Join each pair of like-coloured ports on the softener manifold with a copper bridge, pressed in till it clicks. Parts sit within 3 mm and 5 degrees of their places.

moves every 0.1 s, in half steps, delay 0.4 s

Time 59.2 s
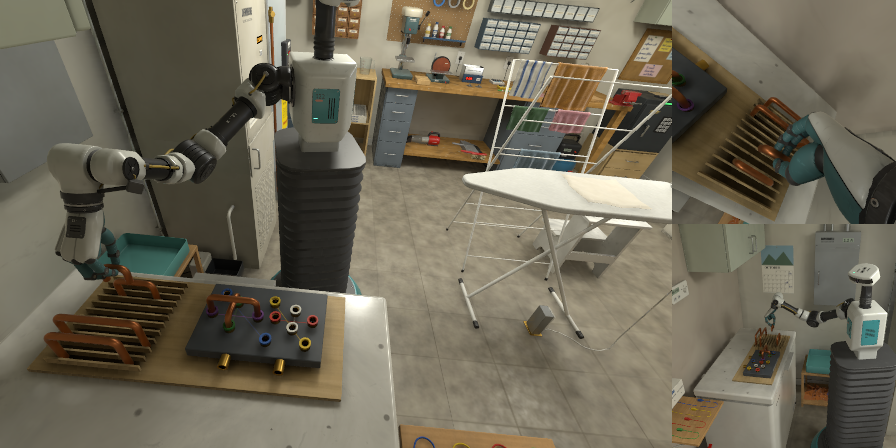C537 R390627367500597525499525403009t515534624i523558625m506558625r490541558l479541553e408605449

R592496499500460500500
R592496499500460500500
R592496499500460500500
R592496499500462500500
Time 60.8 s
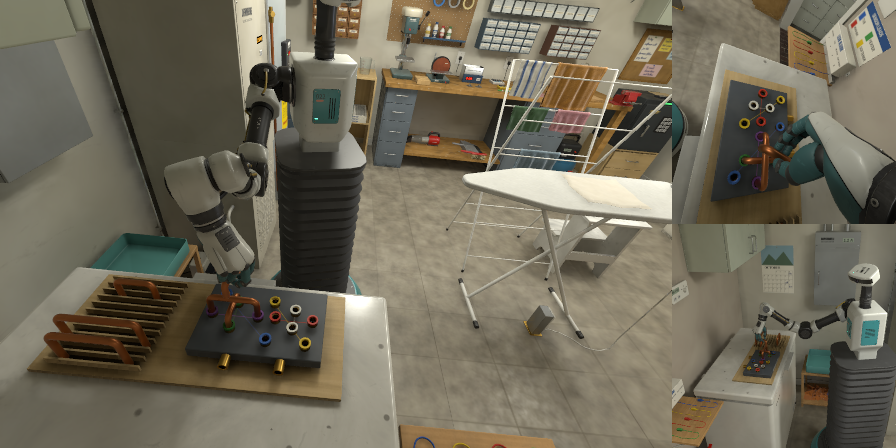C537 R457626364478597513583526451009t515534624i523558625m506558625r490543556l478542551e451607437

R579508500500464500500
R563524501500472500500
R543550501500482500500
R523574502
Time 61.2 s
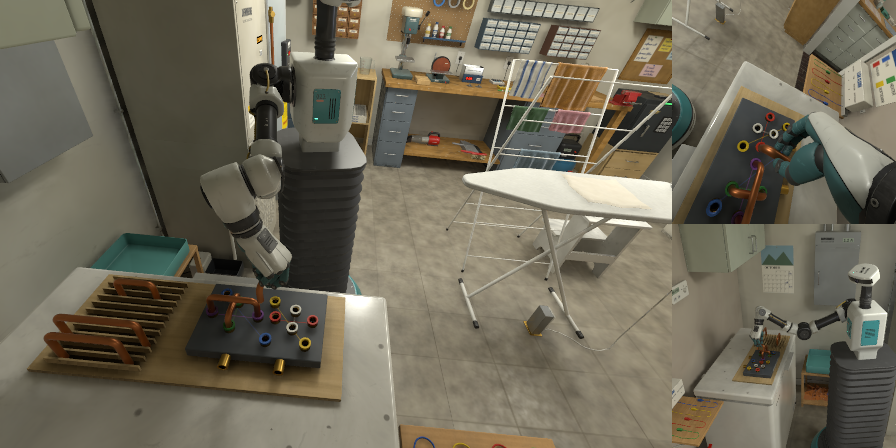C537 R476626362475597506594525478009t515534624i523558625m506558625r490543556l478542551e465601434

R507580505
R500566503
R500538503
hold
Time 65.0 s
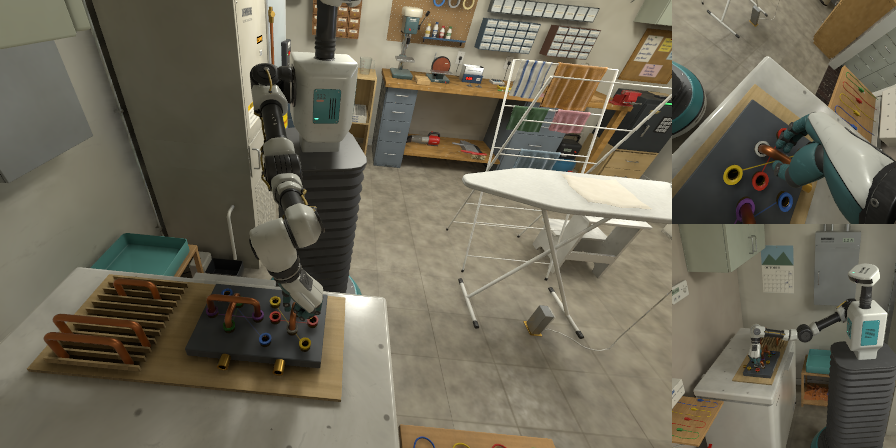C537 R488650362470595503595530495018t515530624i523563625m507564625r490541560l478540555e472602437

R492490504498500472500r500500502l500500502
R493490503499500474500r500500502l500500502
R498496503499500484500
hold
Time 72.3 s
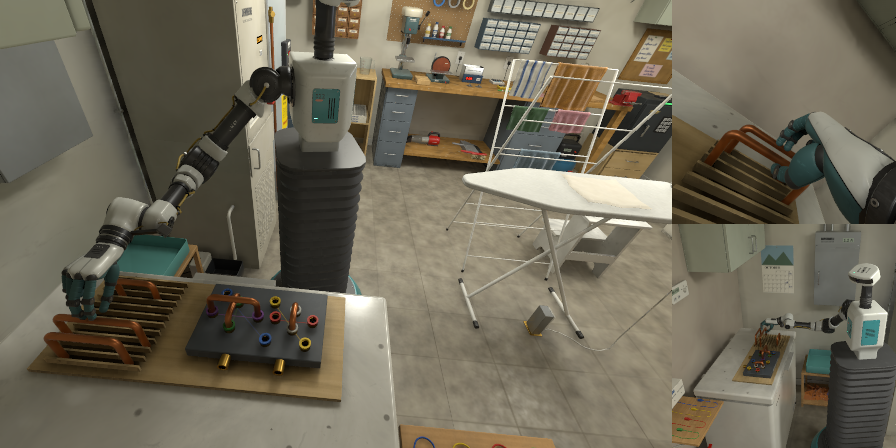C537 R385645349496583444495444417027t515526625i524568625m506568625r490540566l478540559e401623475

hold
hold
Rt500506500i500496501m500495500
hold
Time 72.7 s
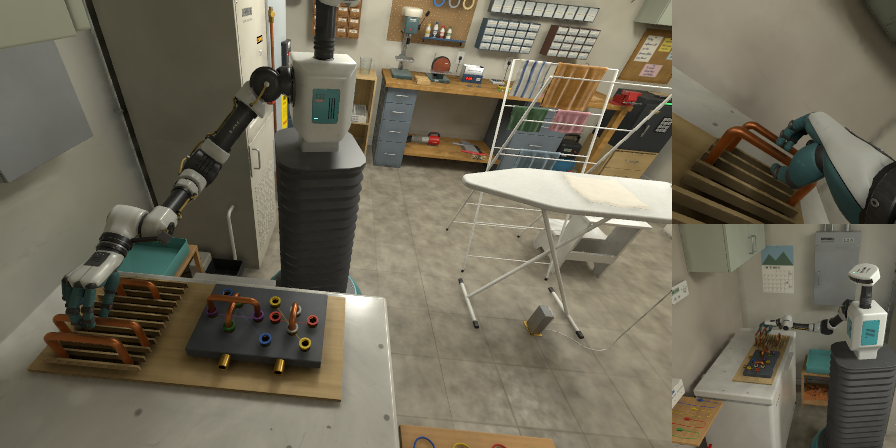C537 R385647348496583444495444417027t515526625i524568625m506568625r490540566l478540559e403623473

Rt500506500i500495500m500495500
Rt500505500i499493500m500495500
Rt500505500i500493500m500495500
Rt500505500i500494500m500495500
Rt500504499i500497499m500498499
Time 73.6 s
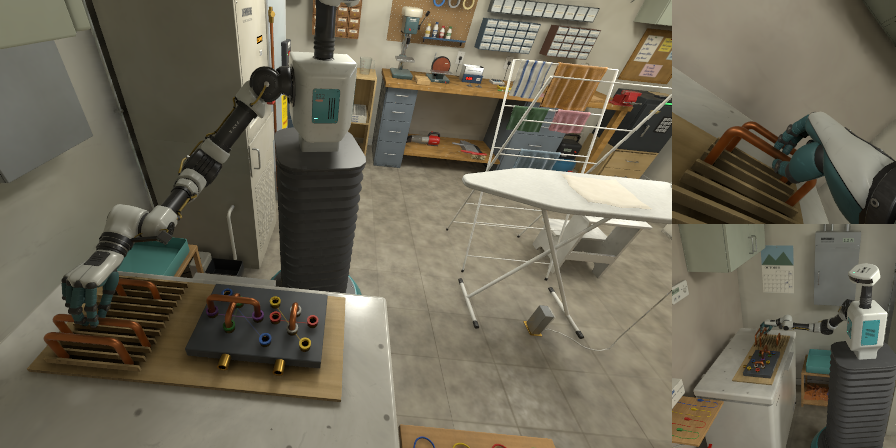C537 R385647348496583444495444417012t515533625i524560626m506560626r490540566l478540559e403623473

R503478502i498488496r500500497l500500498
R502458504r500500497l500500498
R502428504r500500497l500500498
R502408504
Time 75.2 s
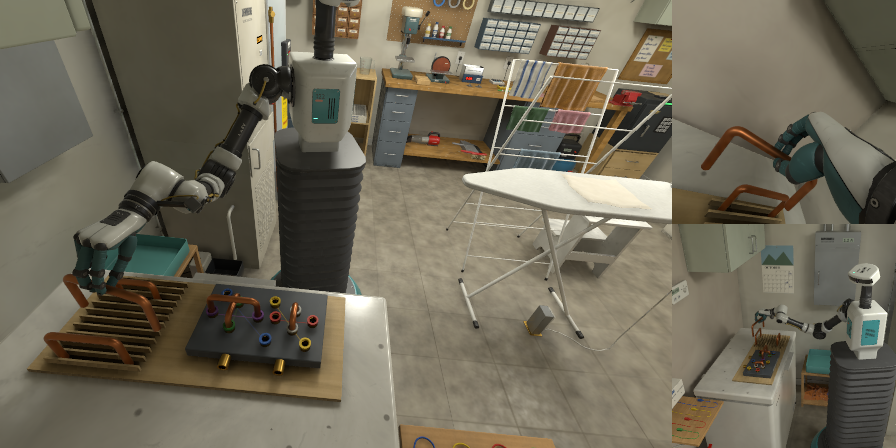C537 R406615343483583447475444421009t515535624i523559626m507559625r490542556l478542551e417625461

R615496476499536502500
R608496476500534500500
R587496481499526502500
R560496489499518502500
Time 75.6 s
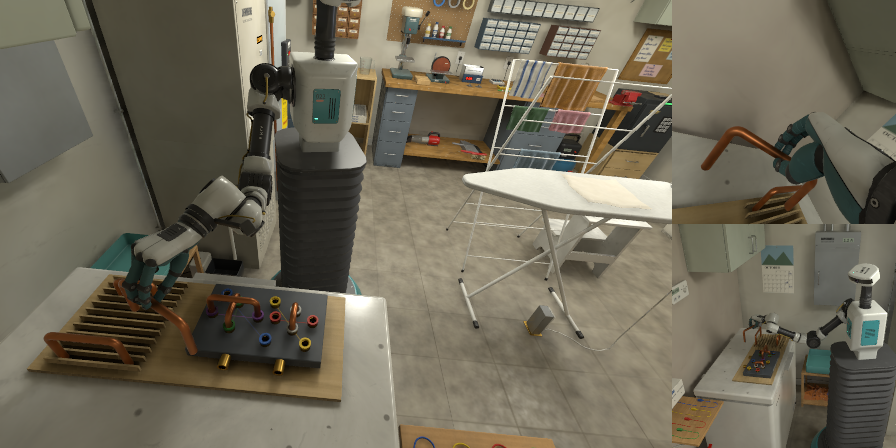C537 R432616337469583454453445431009t515535624i523559626m507559625r490542556l478542551e455623449

R532496496500510500500
hold
hold
hold
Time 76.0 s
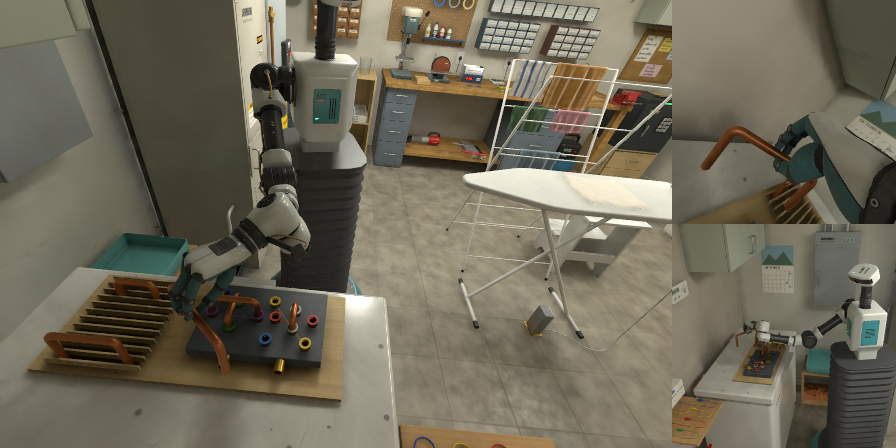C537 R448616333461583460442444441009t515535624i523559626m507559625r490542556l478542551e468614444

hold
hold
B499500500
B492504500
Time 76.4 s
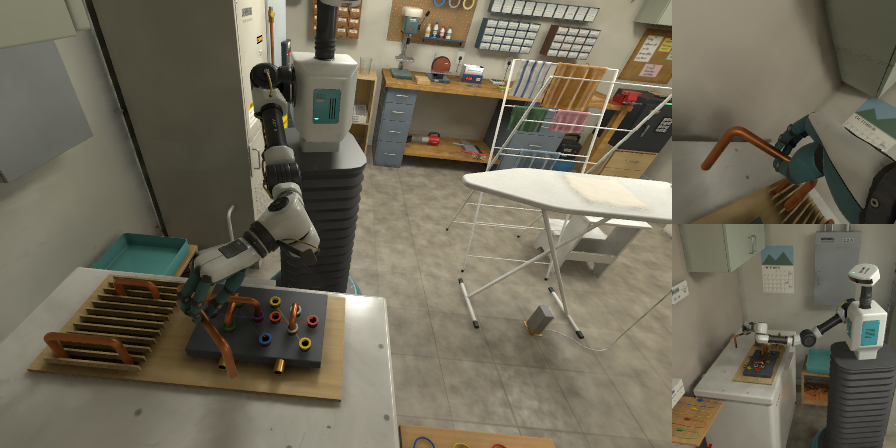C537 R450616332460583461440444442009t515535624i523559626m507559625r490542556l478542551e471611442

B479511500
B465519499
B455524499
B451526499
R501494506499500502500 B453524499
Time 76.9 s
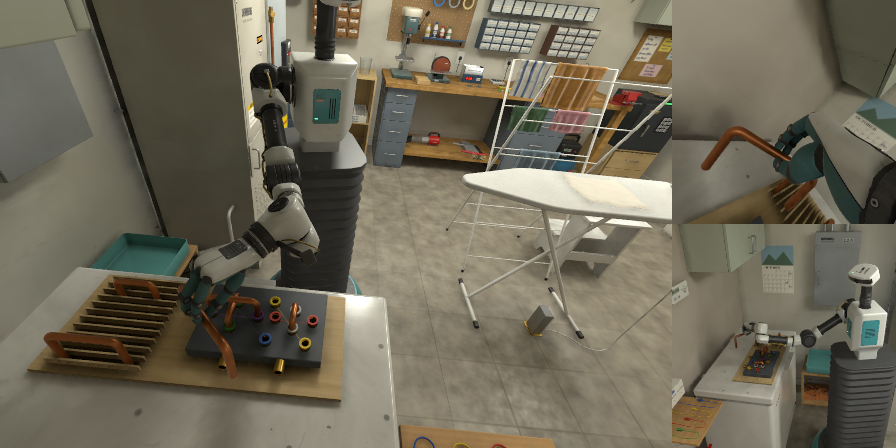C537 R450617333460583462440445442009t515535624i523559626m507559625r490542556l478542551e471611443

B462519499
B476512500
hold
hold
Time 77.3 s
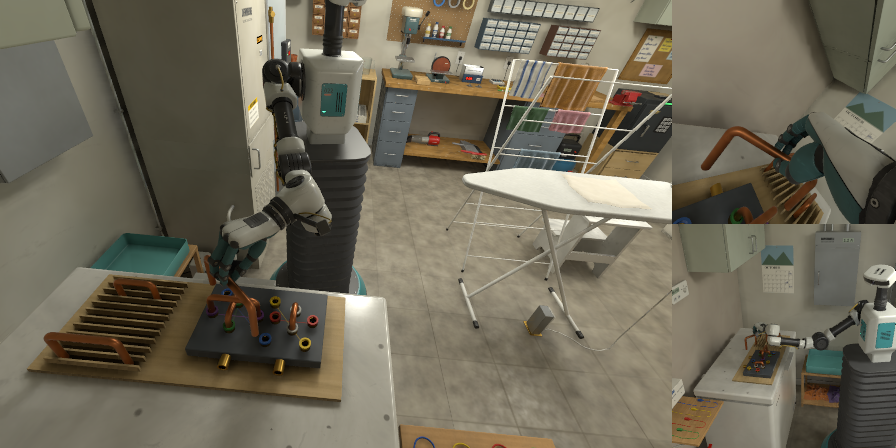C537 R457615356460583461440444443009t515535624i523559626m507559625r490542556l478542551e477612462

hold
hold
hold
Rt503522492m499490496r500501500
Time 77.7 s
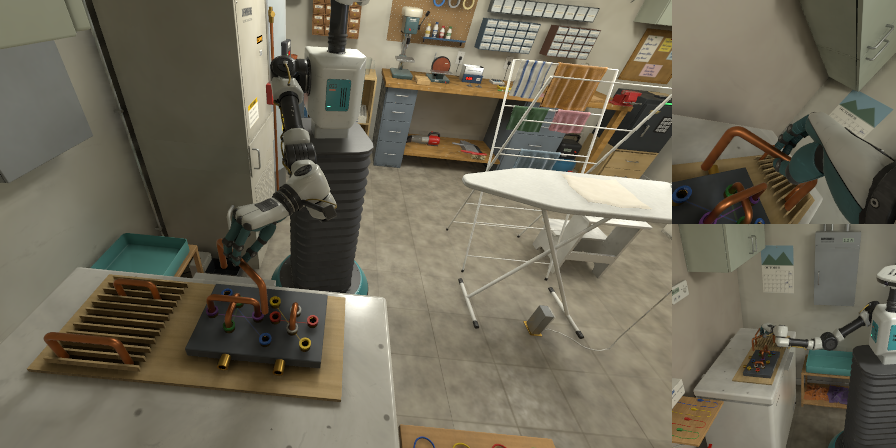C537 R459615365460583461440444443009t515535624i523559626m507559625r490542556l478542551e479611473

hold
R502496501
hold
hold
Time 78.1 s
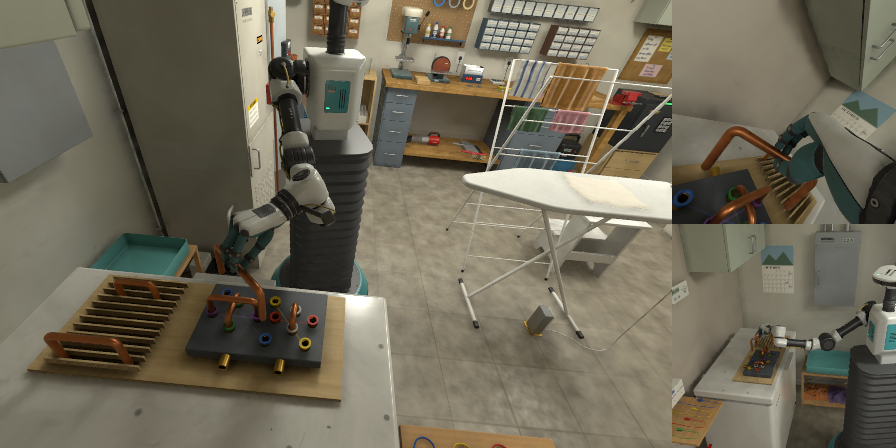C537 R458616364460583461440444442009t515535624i523559626m506559625r490542556l478542551e480612473

hold
R502516504
R502538504
R502564504502500501500
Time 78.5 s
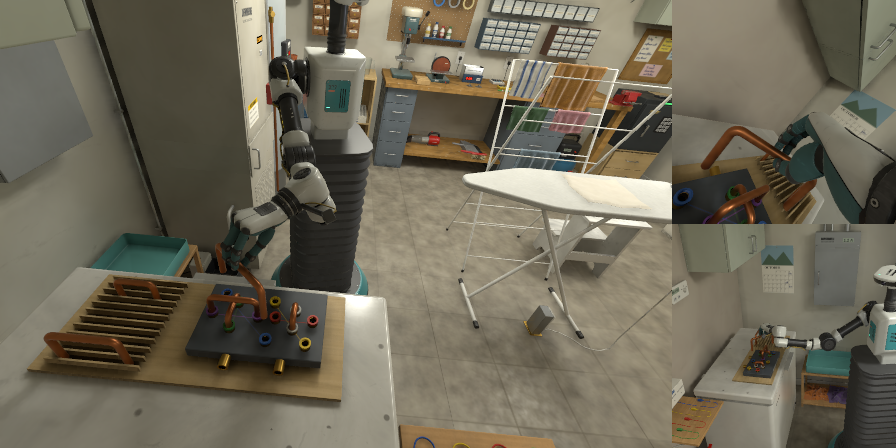C537 R458616363460583461440444442010t515535624i523559626m506559625r490543556l478542551e479611473

R500570503500502503500
R500566503
R500546503
R502520501
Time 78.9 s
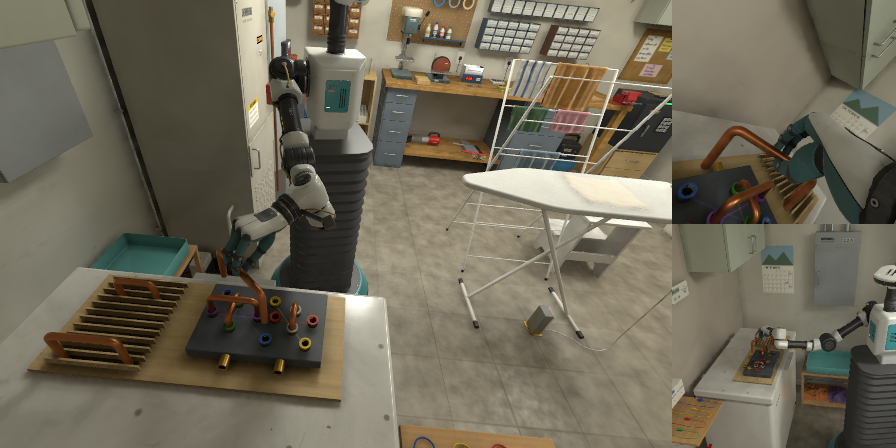C537 R458623363460583461440444442010t515535624i523559626m506559625r490543556l478542551e479613474

hold
hold
R502494504
hold
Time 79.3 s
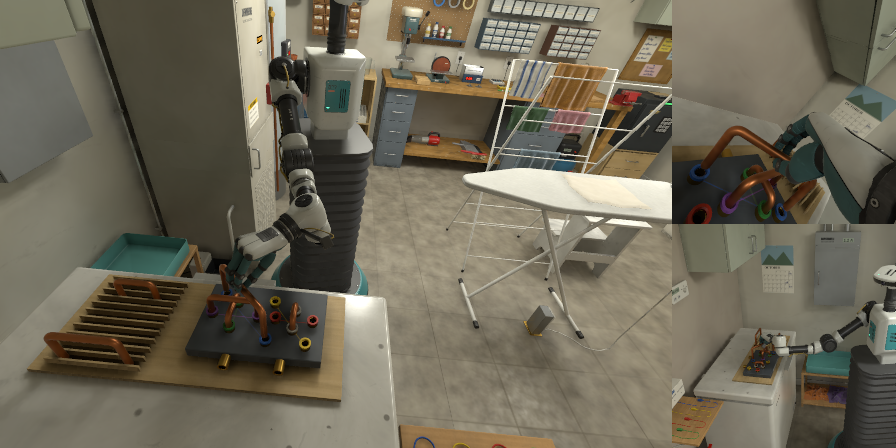C537 R458633363458583462441444443010t515535624i523559626m506559625r490543556l478542551e478614475

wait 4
R502494504
hold
hold
hold
R502498504
R502502504500498500500
R502506504
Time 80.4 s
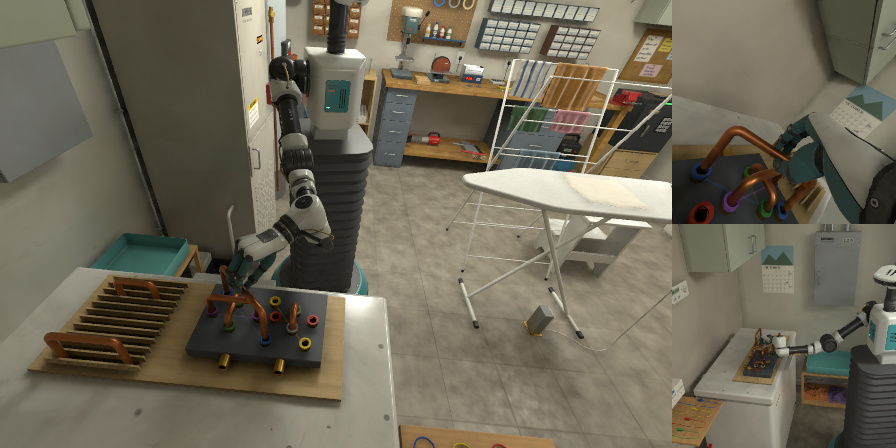C537 R458634363458583462441444443010t515535624i523559626m506559625r490543556l478542551e478615475

R502506504
R502506504499500502500
R502506504
R502508504
R500508503
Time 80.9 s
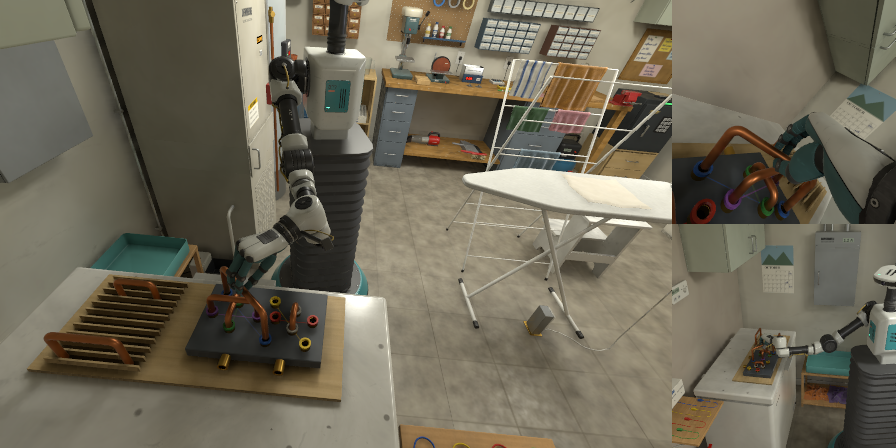C537 R458635364459583462441444442010t515535624i523559626m506559625r490543556l478542551e478615476

R500508503
R500506503
R503502502
R503500502
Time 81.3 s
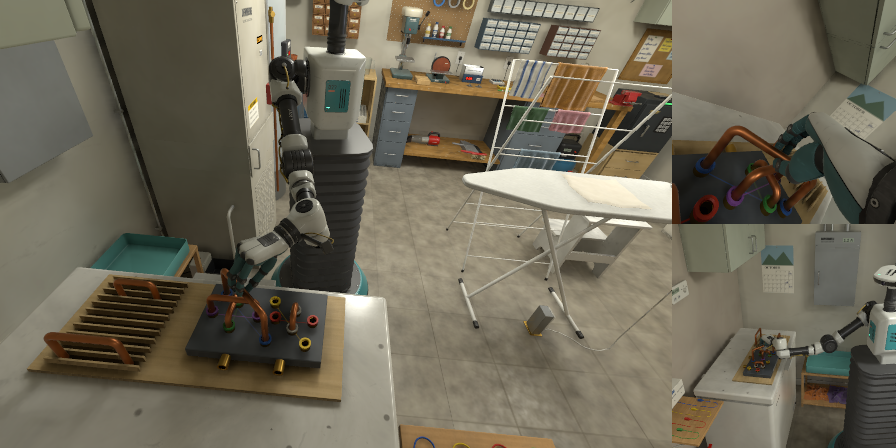C537 R459637364458582461441443442010t515535624i523559626m506559625r490543556l478542551e478616476

hold
R502496504
hold
hold
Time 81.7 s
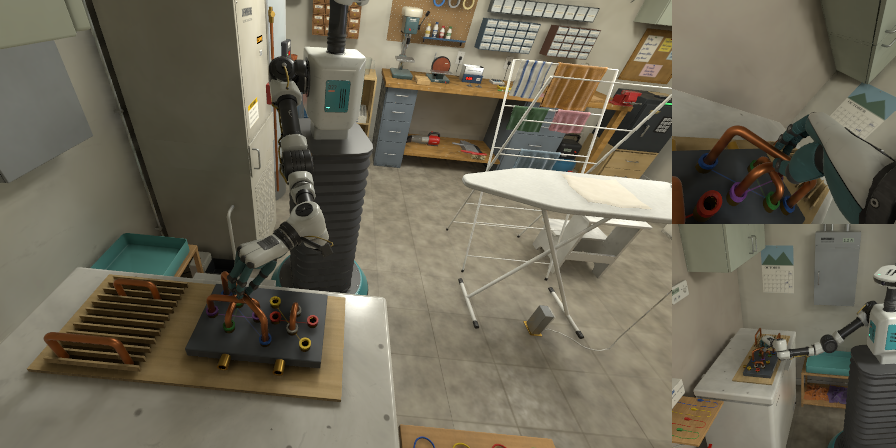C537 R458639364458582461441443442009t515535624i523559626m506559625r490543556l478542551e478616476

Rt502517494i499491497m500493497
Rt501506498i500497499m500497499
Rt500499500i500501500m500501500
Rt500497500i499503500m500503500
Rt500496500i499504500m500504500
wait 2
R500496503r500499502l500499501
R500494503r500498506l501498505
R505486506501500498500r500499505l500499504
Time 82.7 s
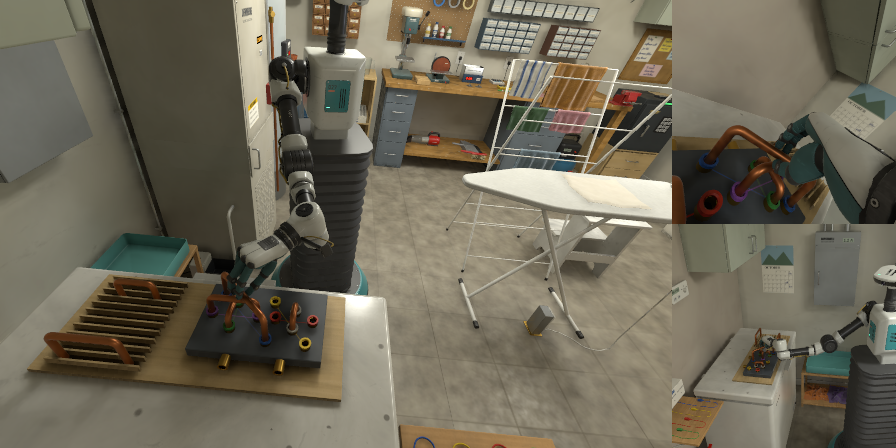C537 R458639364458582461441443442016t515532624i523562626m506562625r490543556l478542551e478616476

R510476510503500495500r500499503l500499503
R509474509511500488500r500500502l500500502
R500478503516502482500r500500502
R497482498520502480500r500500502l501500502
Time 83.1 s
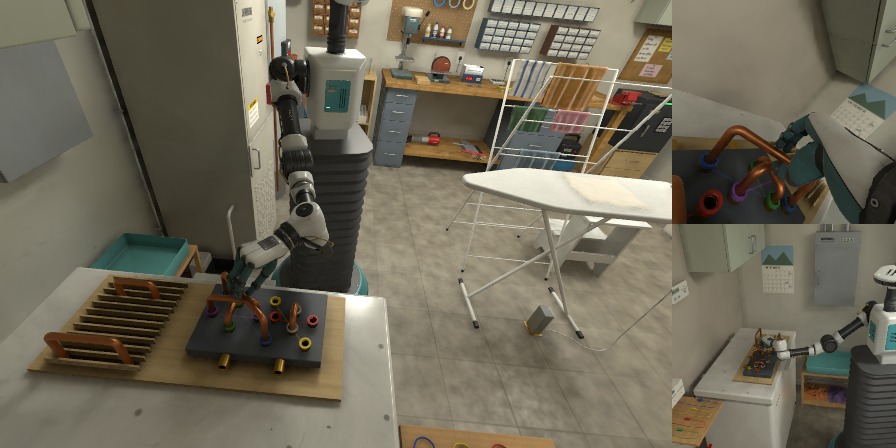C537 R459639364459583462441444442019t515530624i523564626m506564626r490541561l478540555e478616476

R496486499518500481500r500500502
R499490502512500487500r500500502l500500502
Rr500500502l500500502
hold
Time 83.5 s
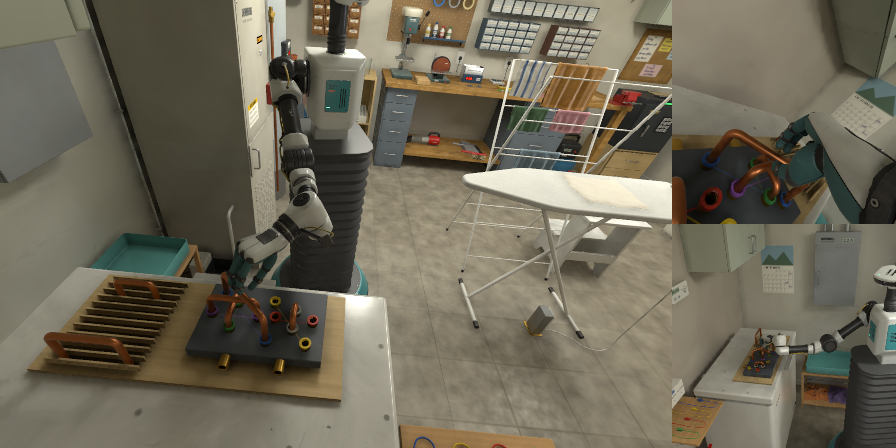C537 R460636365466588468436453439019t515530624i523564626m506564626r490541563l478540557e479614475

Rr500499501
hold
R502498501t500505500i501494500m500494500
R500502500
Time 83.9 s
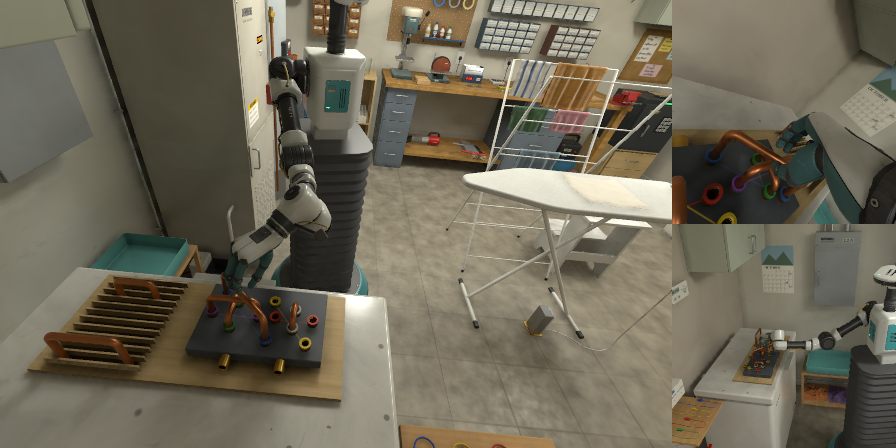C537 R459635365473593475433463436019t515530624i523564626m506564626r490541565l478540559e478610472

R500504500i500493500m500494500
R499506502497500500500t499504500i500493499m500494499
R499506502t499504500i500493500m500494500
R500508503t500504500i500494500m500495500
R502510504t500505500m500501500
R502516504t500505500m500501500
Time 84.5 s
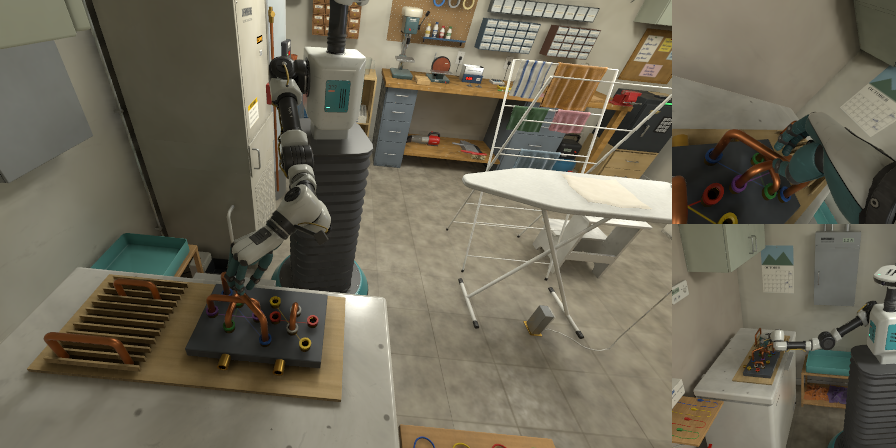C537 R459636364473593475433463436009t516534624i524558626m506558626r490540566l478540559e478610472

R503520502i500497499m500499500
R500524503t501506498i498493498m500495499r500500499
R500528503l501500499
R502534504i498494498r500501498
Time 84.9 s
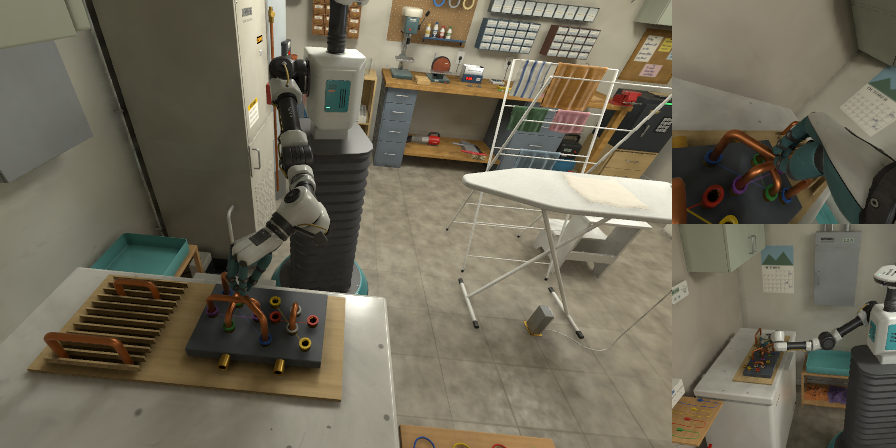C537 R459636364473592473433461437000t515539624i524552626m507555626r490540566l478540559e478611472

R502538504t501504498l501500498
R502542504
R503546502l500500499
R505550503
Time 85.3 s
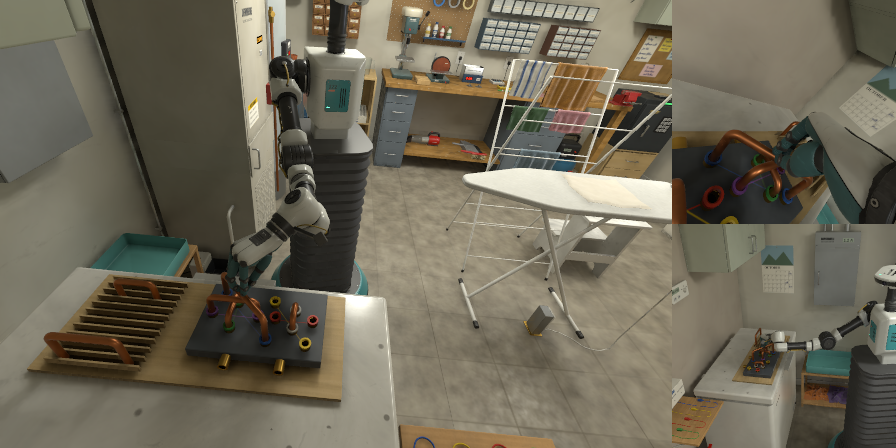C537 R459636364472592472433460437000t515542624i524550626m507555625r490540565l479540559e478610472

R505554503
R501502496502500501500
hold
R501502496
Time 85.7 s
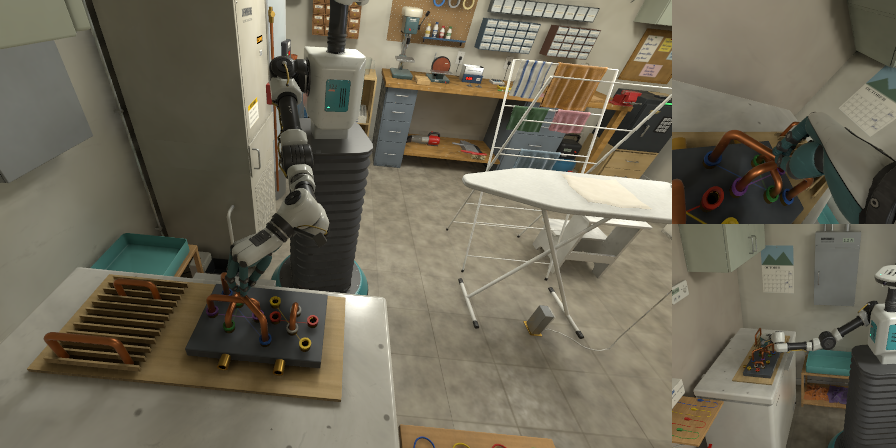C537 R459637364472591471433459438000t515542624i524550626m507555624r490541564l479540557e477610472

R502504501501500498500
hold
R502504501
R502492501t502503499i500499499m499499499
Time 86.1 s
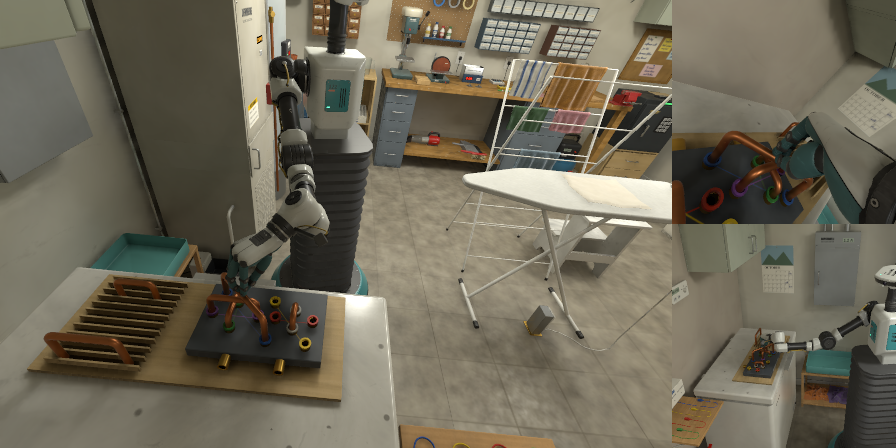C537 R459636363471591471433459438000t514541624i523549625m507552625r490541564l479540557e478610472

R502472501t502496500i501507501m500506500r500500501l500500501
R484458506499494502500t501488501i502516501m500513501r500500502
R457460516497486500500t501486501i502517501m500515501l500500502
R424478527496478502500i500515500
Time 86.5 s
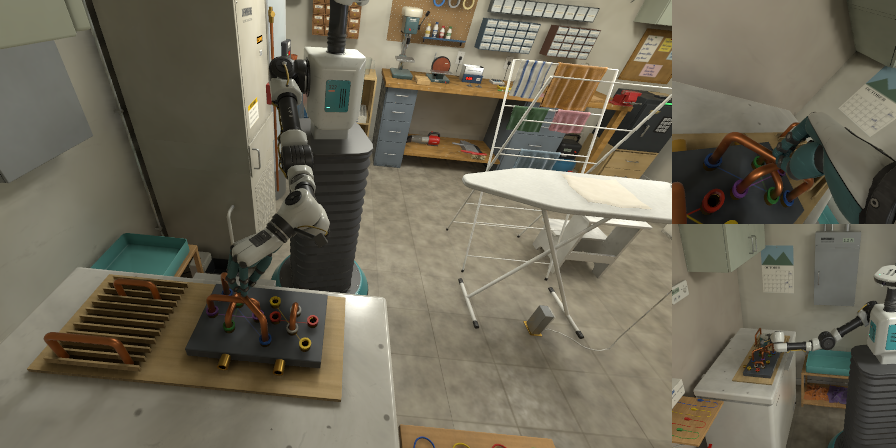C537 R459636363472591471433459438000t513541624i523548625m507552625r490541564l479540557e478610472

R405488530496474502500i499509499
R396496532495470504500l500499500
R395498531495468504500
R396500532495468504500
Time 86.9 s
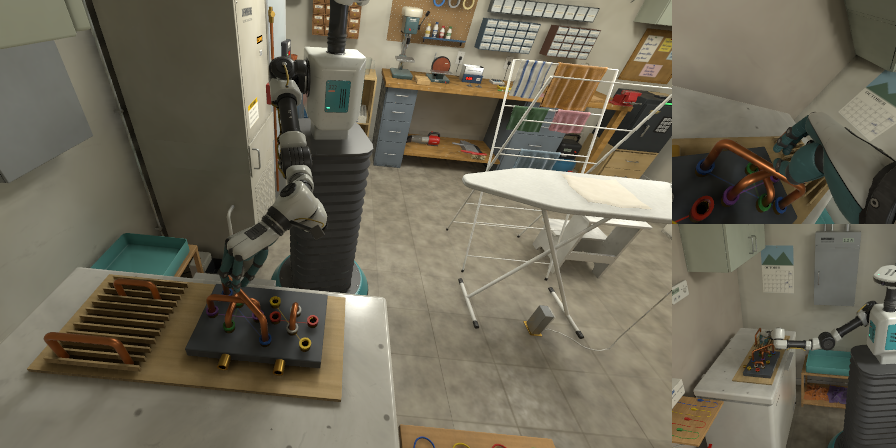C537 R454631364473591469437459434019t515529624i525561626m506565625r490541565l478540559e472616475

R396498532495470504500
R395500533496470502500
R395498533496468502500
R396498532496468502500
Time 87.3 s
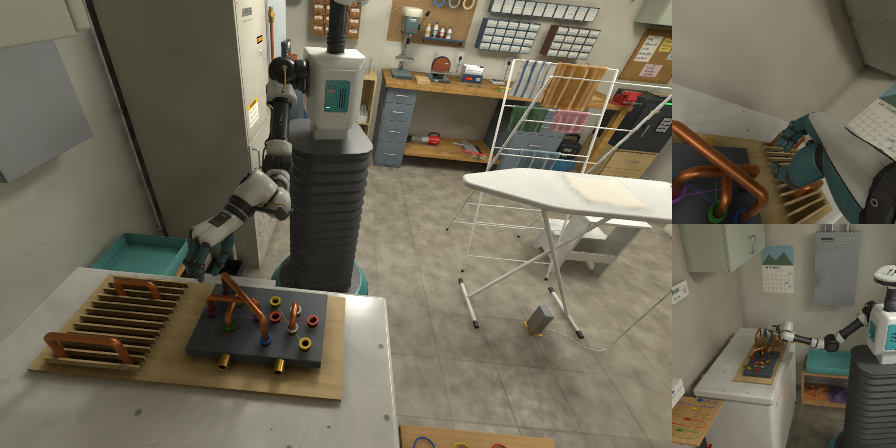C537 R436631369478590462450456425027t515526625i524568625m506568625r490541566l478539559e459625481

R396498532493468503500
R399500531494470501500
R403498529496470502500
R418498525496476502500
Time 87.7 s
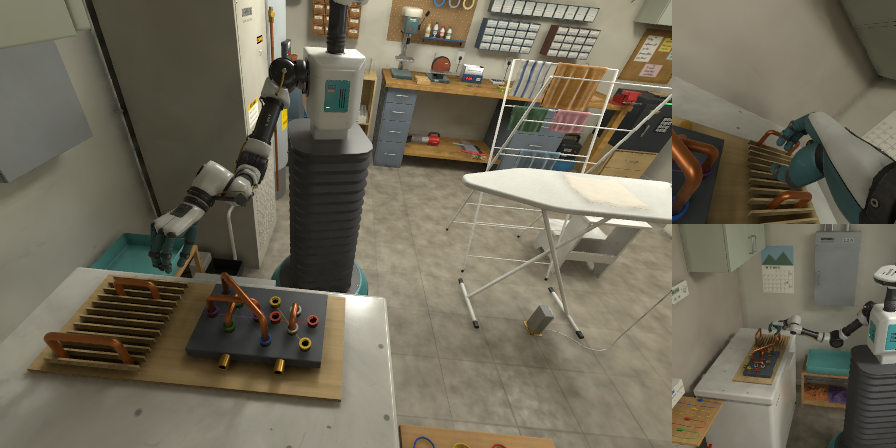C537 R415631374485588456468453418027t515526625i524568625m506568625r490541566l478539559e434628491

R437496519497482500500
R464498513498490499500
R487496505
R500498503500498500500
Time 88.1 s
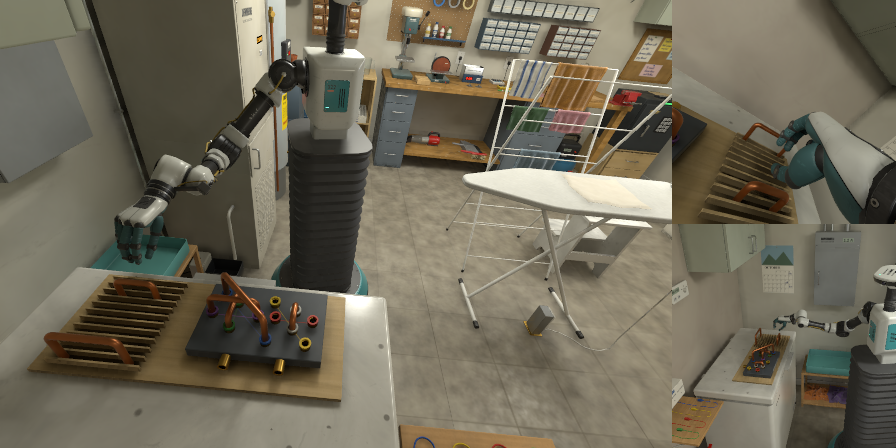C537 R393631380494586450489450414027t515526625i524568625m506568625r490541566l478539559e405618504

hold
hold
hold
hold
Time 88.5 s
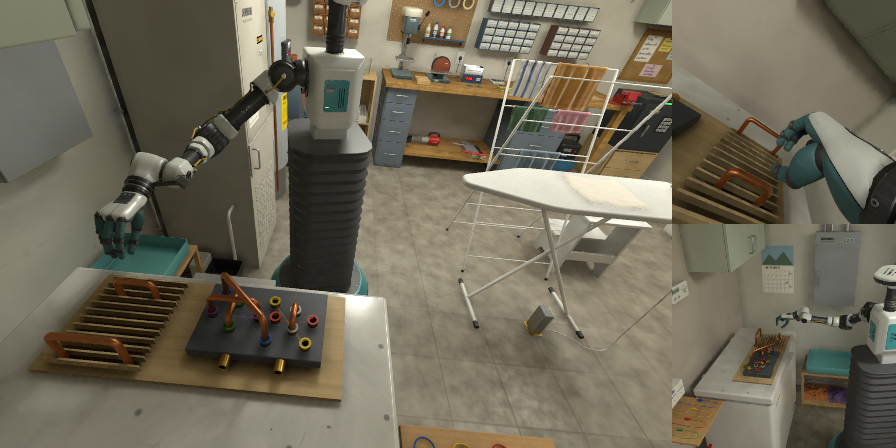C537 R387631382497586449494449414027t515526625i524568625m506568625r490541566l478539559e400614507

hold
R502498501
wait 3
R503514502
R502532504
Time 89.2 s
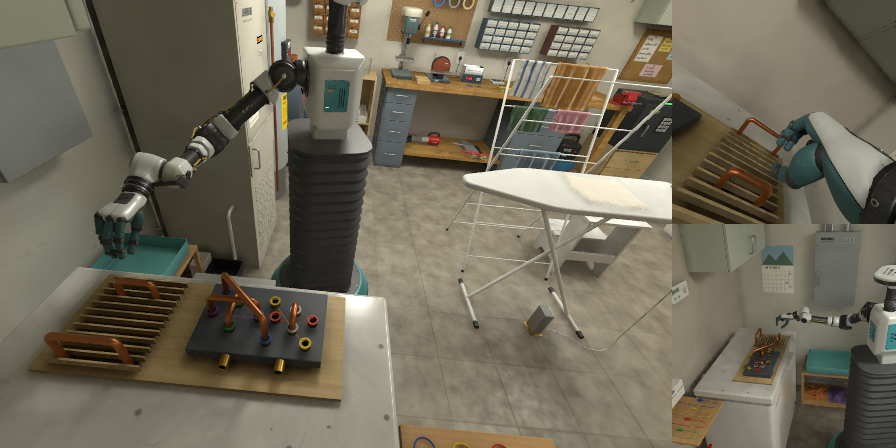C537 R387631382497586449495449414027t515526625i524568625m506568625r490541566l478539559e400614507

R502552504
R502556504499500502500
R503550502
R505536503
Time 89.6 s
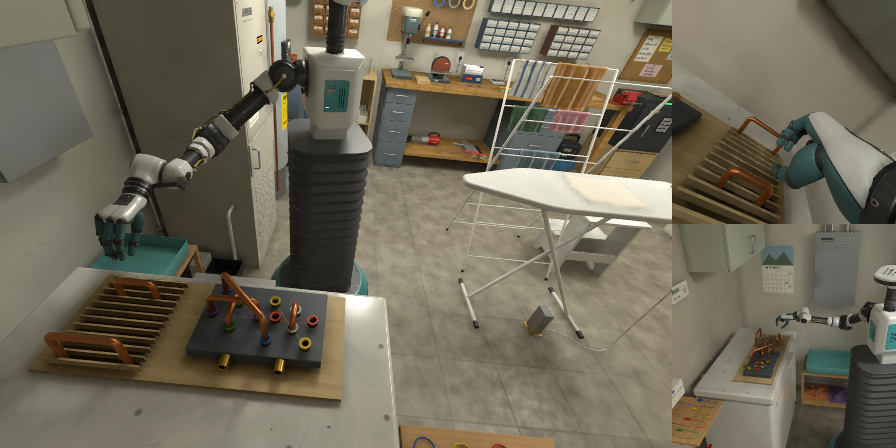C537 R387633382497586449495449414027t515526625i524568625m506568625r490541566l478539559e401614506

R503516502
hold
hold
R502496504
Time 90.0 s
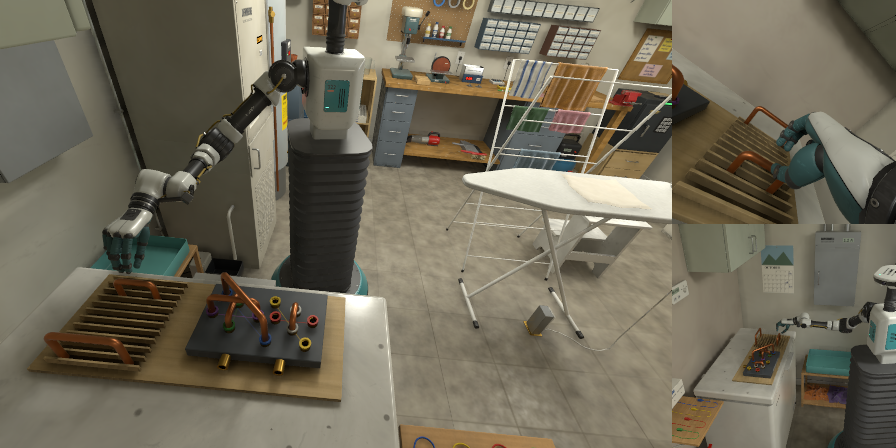C537 R387644382497586448495448415027t515526625i524568625m506568625r490541566l478539559e404618507

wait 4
R502512497
R503526490502502501500
R503534485
R503526485500500500500
R501514491
